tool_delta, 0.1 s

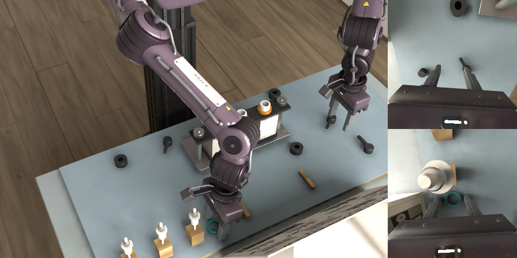R 43 1056 641, -12 99 -6, -44 0 90, 53. L 386 1008 938, 0 100 0, -45 0 89, 52. Base. Camera 1933, 0 74 67, 100 1 0

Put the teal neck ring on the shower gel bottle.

R500501500500500500472 L500500500500500500500
